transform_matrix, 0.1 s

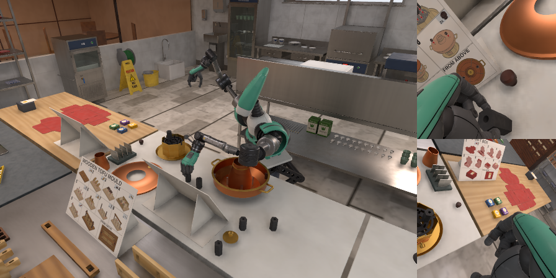R 449 -260 417, 1 0 -100, 97 -25 1, 28, tips 15 17 124, 15 77 125, 7 43 74, -10 40 66, -21 39 60. L 573 205 56, 0 0 -100, -78 -63 0, 15, tips 15 -24 124, 15 -66 125, 7 -43 74, -10 -40 66, -22 -39 59. Base. Camera 695 1482 981, -17 -86 -48, -98 19 0
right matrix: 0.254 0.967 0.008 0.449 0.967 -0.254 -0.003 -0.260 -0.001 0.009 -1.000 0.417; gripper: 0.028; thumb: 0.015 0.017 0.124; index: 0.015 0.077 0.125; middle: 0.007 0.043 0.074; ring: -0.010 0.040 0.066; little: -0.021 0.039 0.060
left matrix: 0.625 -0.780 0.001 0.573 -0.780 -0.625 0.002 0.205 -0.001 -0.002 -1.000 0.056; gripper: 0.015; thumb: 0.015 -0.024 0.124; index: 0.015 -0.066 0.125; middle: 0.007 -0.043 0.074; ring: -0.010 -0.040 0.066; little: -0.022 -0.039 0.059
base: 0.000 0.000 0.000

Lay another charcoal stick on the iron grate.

right matrix: 0.254 0.967 0.008 0.449 0.967 -0.254 -0.003 -0.260 -0.001 0.008 -1.000 0.417; gripper: 0.029; index: 0.015 0.076 0.125; ring: -0.010 0.040 0.065; little: -0.021 0.039 0.059
left gripper: 0.000; thumb: 0.016 -0.039 0.120; index: 0.017 -0.052 0.121; middle: 0.007 -0.043 0.071; ring: -0.010 -0.040 0.063; little: -0.021 -0.039 0.056
